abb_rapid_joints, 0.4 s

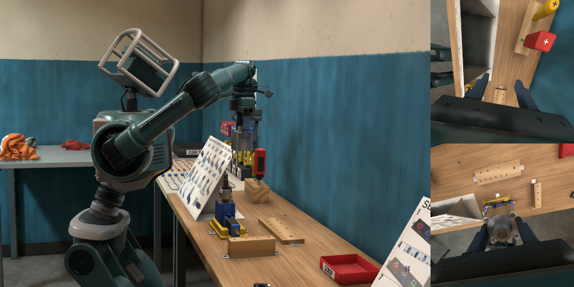R joints 127 14 -94 84 -54 99 -127, 403 -9 347, 0 1 -100, 32 -95 -1, 57. L joints 137 62 -116 101 113 -102 -40, 413 339 285, 0 2 -100, 97 23 1, 56. Torso joints 357. Base. Camera 433 -1677 548, -7 99 -14, 100 7 2
T_ROB_R: MoveAbsJ [127.3,13.9,-93.6,83.8,-54.4,98.7,-126.9], vmax, fine, tool0;
T_ROB_R: g_MoveTo 56.5;
T_ROB_L: MoveAbsJ [136.8,62.0,-116.1,100.9,112.5,-102.4,-40.2], vmax, fine, tool0;
T_ROB_L: g_MoveTo 55.8;
Set_torso [356.7];
Set_base [0.0,0.0,0.0];

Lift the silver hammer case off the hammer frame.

T_ROB_R: MoveAbsJ [121.0,22.3,-99.0,87.5,-61.8,94.3,-134.4], vmax, fine, tool0;
T_ROB_R: g_MoveTo 46.6;
T_ROB_L: MoveAbsJ [140.6,55.0,-111.7,111.3,123.2,-100.0,-22.1], vmax, fine, tool0;
Set_base [-0.1,-0.2,0.0];
